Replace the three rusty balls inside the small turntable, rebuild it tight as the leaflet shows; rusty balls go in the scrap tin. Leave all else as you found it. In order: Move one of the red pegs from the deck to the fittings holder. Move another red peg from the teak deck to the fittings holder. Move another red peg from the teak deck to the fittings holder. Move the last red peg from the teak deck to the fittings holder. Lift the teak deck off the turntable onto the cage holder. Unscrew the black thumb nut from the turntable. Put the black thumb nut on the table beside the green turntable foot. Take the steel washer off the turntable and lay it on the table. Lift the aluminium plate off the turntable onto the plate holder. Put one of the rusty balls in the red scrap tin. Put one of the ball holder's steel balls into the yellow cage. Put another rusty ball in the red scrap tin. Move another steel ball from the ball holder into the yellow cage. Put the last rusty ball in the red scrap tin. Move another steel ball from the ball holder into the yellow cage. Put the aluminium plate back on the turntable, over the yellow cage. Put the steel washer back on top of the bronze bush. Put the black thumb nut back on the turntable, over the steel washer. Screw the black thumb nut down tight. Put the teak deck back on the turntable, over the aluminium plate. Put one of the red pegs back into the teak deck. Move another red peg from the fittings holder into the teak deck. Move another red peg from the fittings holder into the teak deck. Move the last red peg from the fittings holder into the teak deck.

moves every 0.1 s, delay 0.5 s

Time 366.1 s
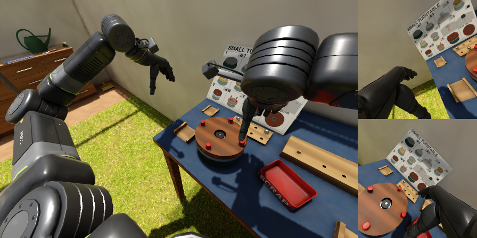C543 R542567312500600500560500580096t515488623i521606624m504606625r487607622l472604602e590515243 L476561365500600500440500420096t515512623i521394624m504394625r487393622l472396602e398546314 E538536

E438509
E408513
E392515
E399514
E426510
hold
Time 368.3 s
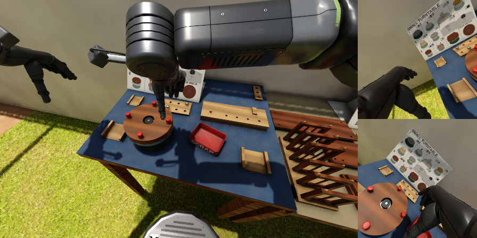C549 R488564321500600500509500600080t515488623i517606624m504560608r488561613l474576609e566513289 L405558332500600500492500400096t515512623i521394624m504394625r487393622l472396602e366544247 E506540

R501512499t500511501i500489501
R501521498t500511501i500485501
R500527498t500511500i500489500
R500527498t500511500i500490500e497512506
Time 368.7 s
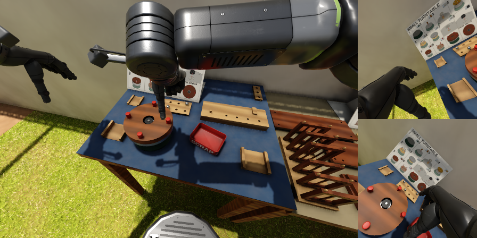C549 R488564321500600500509500600072t515488623i515605624m506543578r490539571l478538563e566513289 L405558332500600500492500400096t515512623i521394624m504394625r487393622l472396602e366544247 E506540

R500523499t500512500i500488500e498508504
R501515499500500501500t500512500i500489500
Rt500510500i500489500
Rt500510500i500495500
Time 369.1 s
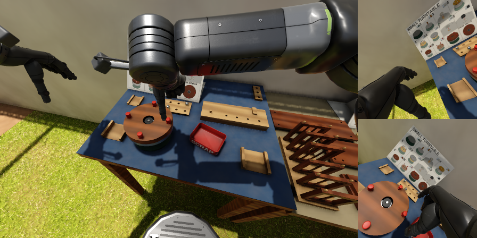C549 R488568321500600500509500600055t515498625i515593626m506544574r490540566l479539560e566515290 L405558332500600500492500400096t515512623i521394624m504394625r487393622l472396602e366544247 E506540

Rt500508500i500494500
Rt500505499i500491498r500500499l500500499
Rt502521494i503473492m500500497r500500497l500500498
Rt500501500i500499500m501500500r499500500l501500500
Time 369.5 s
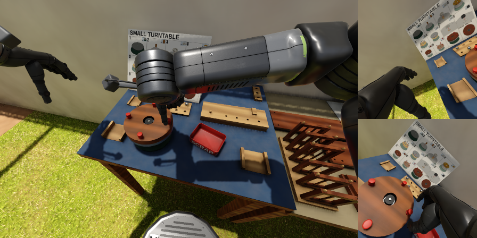C549 R488578322500600500509500600034t515512625i515579626m506544574r490540566l479539560e565519292 L405559332500600500492500400096t515512623i521394624m504394625r487393622l472396602e366544247 E506540

Rt501514497i501491498m500500499r500500499l501500499
Rt499491503i498514504m500500502r500500502l500500501
R501501499r500500501
R501507499t499490502
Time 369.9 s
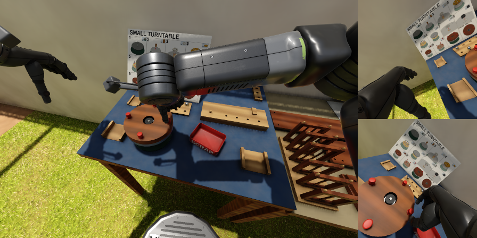C549 R488578321500600500509500600020t515522624i516570625m506543574r490540566l478539560e566519292 L405558332500600500492500400096t515512623i521394624m504394625r487393622l472396602e366544247 E506540

R501515499
R501518499
R501516499
R501509499
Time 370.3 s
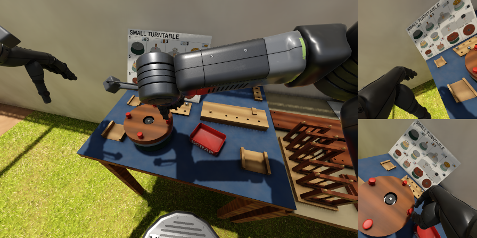C549 R488578321500600500509500600003t516533623i517559623m506543573r490540565l479539559e566519292 L405558332500600500492500400096t515512623i521394624m504394625r487393622l472396602e366544247 E506540

hold
hold
Rt500502500i500498500
Rt500507500i500494500
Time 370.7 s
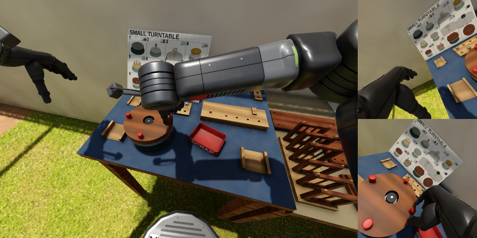C549 R488583322500600500509500600018t515523625i515570626m506543574r490540566l478539559e565521293 L405558332500600500492500400096t515512623i521394624m504394625r487393622l472396602e366544247 E506540

Ri500494500
Rt500506500i500493500
Rt500505500i500493500
Rt500505500i501493500
Rt500505500i500498500
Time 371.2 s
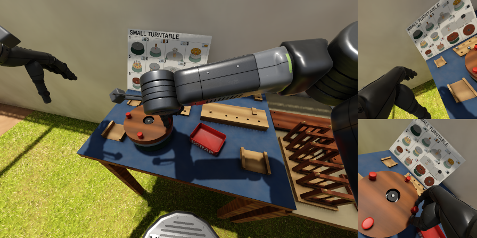C549 R488585322500600500509500600018t515524625i515569626m506543574r490540566l478539559e565523294 L405558332500600500492500400096t515512623i521394624m504394625r487393622l472396602e366544247 E506540

Rt501509497i502489496m500500499r500500499
Rt502521492i504477490m500500497r500500497l501500498
Rt504532484i507466482
Rt504534484i507466482m500500497r500500497l501500497
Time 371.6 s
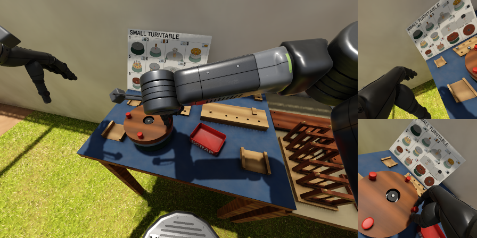C549 R488585322500600500509500600006t515531625i515562626m506543574r490540566l478539559e565523294 L405558332500600500492500400096t515512623i521394624m504394625r487393622l472396602e366544247 E506540

Rt504534484m500500497r500500497
Ri507466482m500500497l501500498
R501496499m500500497r500500497l500500498
R501493499m500500497l500500498
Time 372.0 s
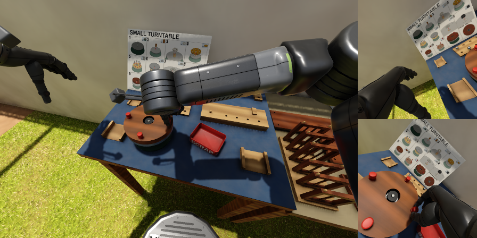C549 R488585322500600500509500600004t515533625i516559626m506544573r490540565l478539559e565523294 L405558332500600500492500400096t515512623i521394624m504394625r487393622l472396602e366544247 E506540

R501487499
R501482499m500500497r500501497l500501498
R506479500
R516481501m500500497l500501498
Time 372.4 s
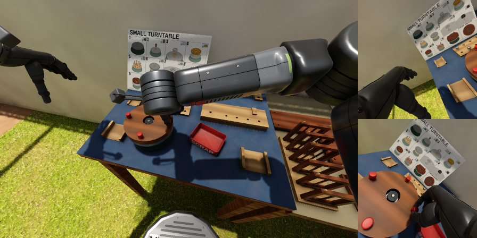C549 R488585322500600500509500600003t515534624i516559626m506544569r490540561l479540556e565523294 L405558332500600500492500400096t515512623i521394624m504394625r487393622l472396602e366544247 E506540

R533490503e528494492
R549500506m500501498r500501499l500501499
R563504510
R570506510
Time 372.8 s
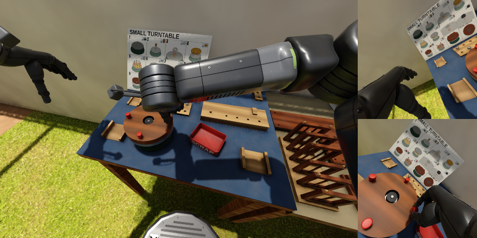C549 R488582321500600500509500600003t515533624i516558626m507544566r490540558l478540553e565522293 L405558332500600500492500400096t515512623i521394624m504394625r487393622l472396602e366544247 E506540

R575506510t505534484r499502499e564511472
R576506510e562511466
R575505510e557513463
R575505510500500499500e553517460
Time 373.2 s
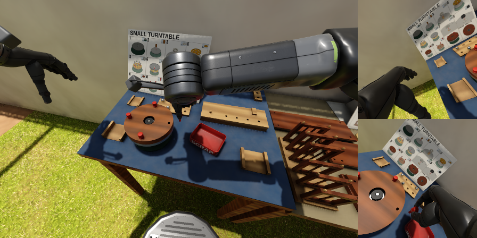C549 R501579324499600500509500600003t515534624i516558626m507545563r490541557l478541551e576520291 L405559332500600500492500400096t515512623i521394624m504394625r487393622l472396602e366544248 E506540

R575505510e548517458
R575506511e543518456
R574506511e537518457
R571505510e529517461
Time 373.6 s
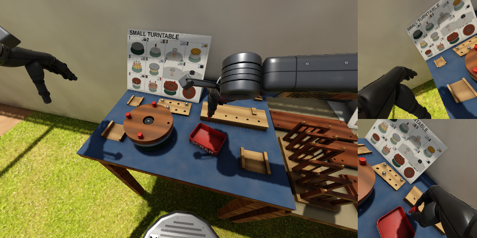C549 R529581328499600500509500600003t515534624i516558626m507545563r490543556l478542551e600524281 L405558332500600500492500400096t515512623i521394624m504394625r487393622l472396602e365544247 E506540

R561506508e523514466
R548508506e514511477
R533514504e509509485
R519519502
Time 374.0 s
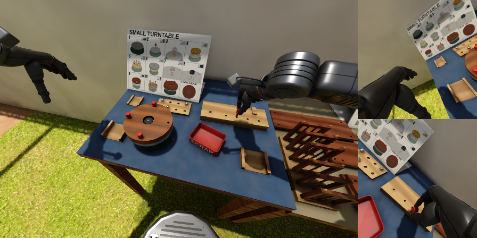C549 R557584333500600500509500600003t515534624i516558626m507545563r490543556l478542551e619530265 L405558332500600500492500400096t515512623i521394624m504394625r487393622l472396602e365544247 E506540

R509516501
R503509499
hold
hold
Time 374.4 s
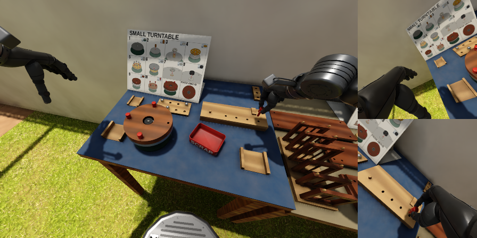C549 R578587337500600500509500600003t515534624i516558626m507545563r490543556l478542551e628536253 L404558332500600500492500400096t515512623i521394624m504394625r487393622l472396602e365544247 E506540

hold
hold
hold
hold
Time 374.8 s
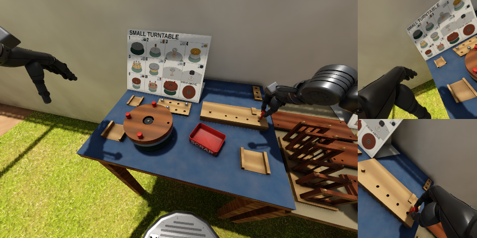C549 R582592337500600500509500600003t515534624i516558626m507545563r490543556l478542551e629539251 L404559332500600500492500400096t515512623i521394624m504394625r487393622l472396602e365544247 E506540

hold
R499499500
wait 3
R501502499
R501506499
R501507499
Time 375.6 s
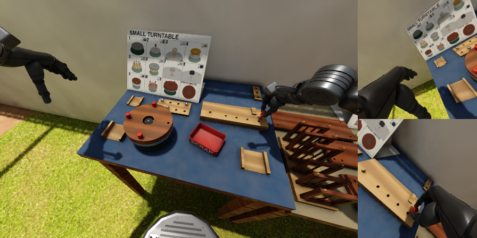C549 R581592337500600500509500600003t515534624i516558626m507545563r490543556l478542551e629539251 L404558332500600500492500400096t515512623i521394624m504394625r487393622l472396602e365544247 E506540

R501506499
R501504499
R500503499
R500503499
R500503499
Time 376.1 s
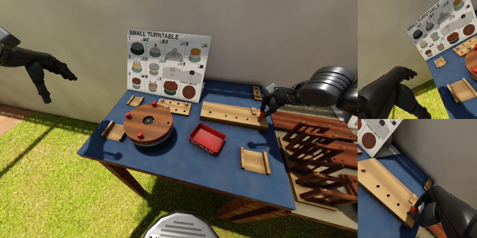C549 R582594338500600500509500600003t515534624i516558626m507545563r490543556l478542551e629539251 L405559332500600500492500400096t515512623i521394624m504394625r487393622l472396602e365544247 E506540

hold
R500501499
hold
hold
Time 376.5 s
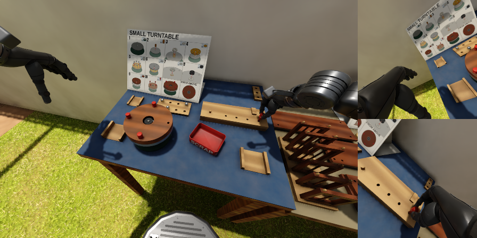C549 R582596338500600500509500600003t515534624i516558626m507545563r490543556l478542551e629540251 L405559332500600500492500400096t515512623i521394624m504394625r487393622l472396602e365544247 E506540

hold
R500503499
R500508499
R500511499
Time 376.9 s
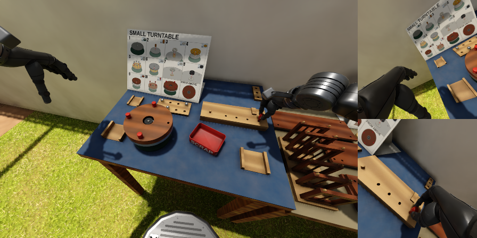C549 R582597338500600500509500600003t515534624i516558626m507545563r490543556l478542551e629540251 L405559332500600500492500400096t515512623i521394624m504394625r487393622l472396602e365544247 E506540

R500510499
R500506499
R500503499
hold
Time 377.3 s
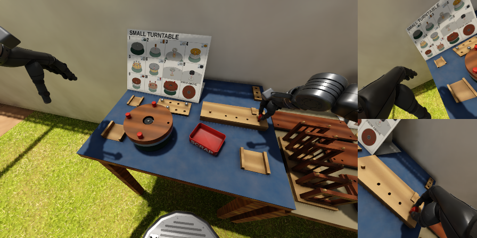C549 R582598338500600500509500600003t515534624i516558626m507545563r490543556l478542551e629540252 L405559332500600500492500400096t515512623i521394624m504394625r487393622l472396602e365544247 E506540

hold
hold
Rt503518494i503482493
Rt500501500i500499500
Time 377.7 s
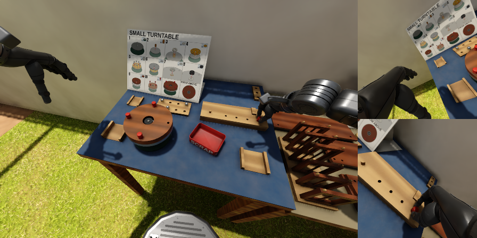C549 R582601338500600500509500600003t515534624i516558626m507545563r490543556l478542551e629542252 L404558332500600500492500400096t515512623i521394624m504394625r487393622l472396602e365544247 E506540

Rt500499500i500501500
Rt500499500i500501500
Rt500499499i500501499
Rt500498499i500502499
Rt500493499i499509499m500498503r500498504l501498502
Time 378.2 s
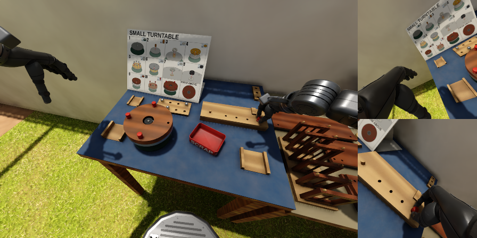C549 R582602338500600500509500600004t515533624i516559626m507545563r490543556l478542551e629542252 L404558332500600500492500400096t515512623i521394624m504394625r487393622l472396602e365544248 E506540

Rt500491500i499510500m500498505r500499504l500499503
Rt500494500m500499508r500498507l501498506
Ri500502500
Rm500500503r500500503l500500503
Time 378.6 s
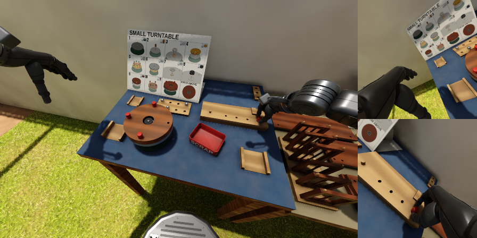C549 R582602338500600500509500600008t515530624i516561626m507545563r490543556l478542551e629542252 L404559332500600500492500400096t515512623i521394624m504394625r487393622l472396602e365544247 E506540

Rt500501500m500500502r500500502l500500502
R499493499m500500502r500500502
R497482499
R486476500500497500500m499500502r500500502l501500501e496490506
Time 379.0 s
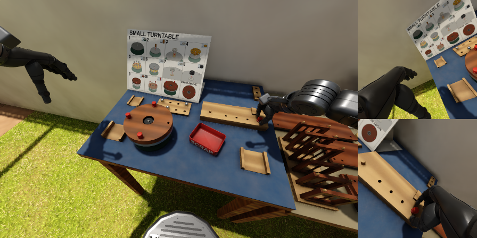C549 R582602338500600500509500600019t515523624i515571625m507543569r490541562l478540556e629542252 L405559332500600500492500400096t515512623i521394624m504394625r487393622l472396602e365544247 E506540

R471479501500493500500e493488512
R453485503500489500500m500501501e486489524
R439486504500486500500e480488532
R430486504500485500500e474487537 Le501500499
R426485504500484500500e467486541
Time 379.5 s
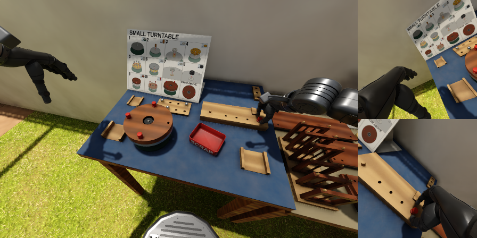C549 R581599338500600500509500600018t515523624i515571625m507543573r490541565l478539559e629541252 L404559332500600500492500400096t515512623i521394624m504394625r487393622l472396602e365544247 E506540

R425484504500483501500e465487539
R425486503500483501500e460488539
R425484504501483501500e457489537
R425485504501484500500e452490536
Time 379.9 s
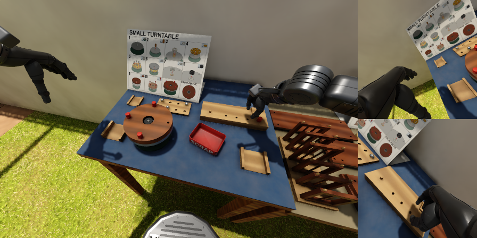C549 R566592339500600500497500600018t515524624i515571625m506543574r490541566l479539560e624537260 L404558332500600500492500400096t515512623i521394624m504394625r487393622l472396602e365544247 E506540

R426485504500483501500e450493533
R425484504500483501500e447494530
R426485504500483501500e444496527
R426485504501484500500e440497524
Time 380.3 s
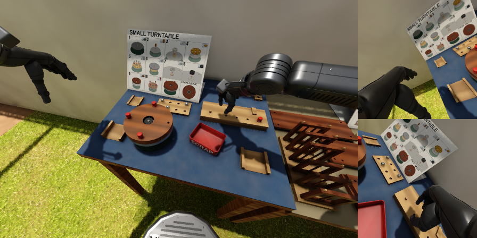C549 R537587340500600499475501597019t515524624i515571625m507544574r490541566l479539560e611532274 L405558332500600500492500400096t515512623i521394624m504394625r487393622l472396602e365544247 E506540

R430486504501484501500e443500519
R436488503501486501500
R451493502500489501500
R467501501501493501500
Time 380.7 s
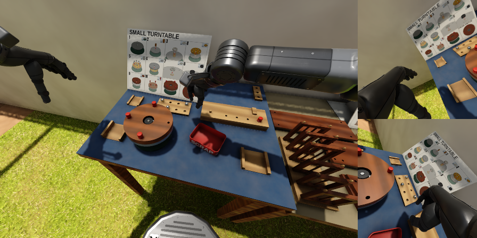C549 R509582342500600499454501589019t515524624i515571625m507544574r490541566l479539560e592528287 L405558332500600500492500400096t515512623i521394624m504394625r487393622l472396602e366544247 E506540

R484505500501496501500
R494504500
hold
R501499499500500500500
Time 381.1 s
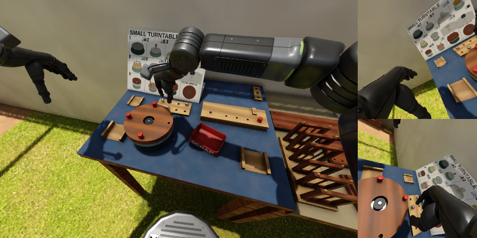C549 R482577343500600500437501578019t515524624i515571625m507544574r490541566l479539560e571528294 L405559332500600500492500400096t515512623i521394624m504394625r487393622l472396602e366544247 E506540

hold
hold
hold
hold
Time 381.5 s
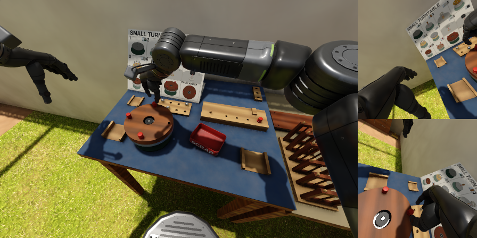C549 R473578344500600500432500573019t515524624i515571625m507544574r490541566l479539560e563531296 L405559332500600500492500400096t515512623i521394624m504394625r487393622l472396602e366544247 E506540

hold
hold
R502499499
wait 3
R501506498
R502513498
R502518498
R502516499
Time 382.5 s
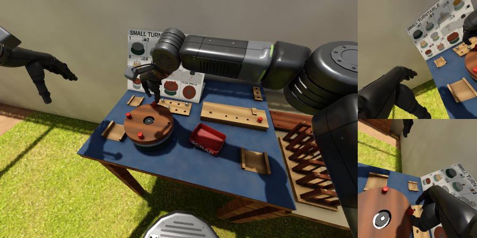C549 R473579344500600500432500573019t515524624i515571625m507544574r490541566l479539560e563531296 L405559332500600500492500400096t515512623i521394624m504394625r487393622l472396602e366544247 E506540

R501510499
Re498498500
hold
hold
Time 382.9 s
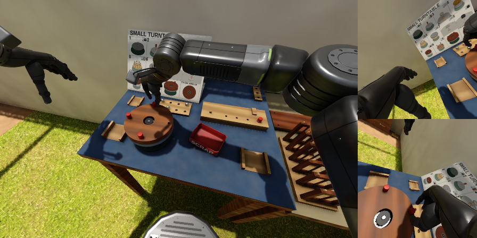C549 R473582344500600500432500573019t515524624i515571625m507544574r490541566l479539560e564532296 L405559332500600500492500400096t515512623i521394624m504394625r487393622l472396602e366544247 E506540

hold
hold
Rt500501500i500498500
Rt500503500i500496500
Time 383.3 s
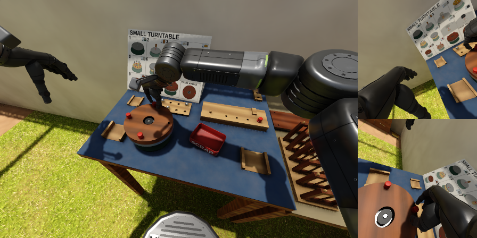C549 R473586343500600500432500573019t515524624i515571625m507544574r490541566l479539560e564534297 L405559332500600500492500400096t515512623i521394624m504394625r487393622l472396602e366544247 E506540

Ri500496500
Rt500503500i500496500
Rt500503500i500496500
Ri500496500
Rt500503500i500495500
Ri500495500
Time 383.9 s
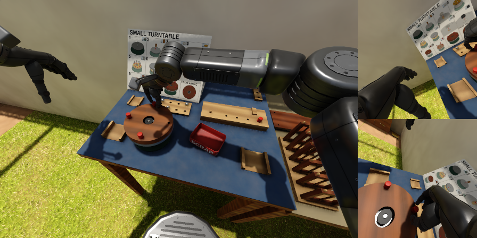C549 R473585343500600500432500573016t515525624i515568625m507544574r490541566l479539560e564533296 L405558332500600500492500400096t515512623i521394624m504394625r487393622l472396602e366544247 E506540

Rt500503500i501495500
Rt500503501i500501500
Rt500503501i500501500
Rt500504499i501493498
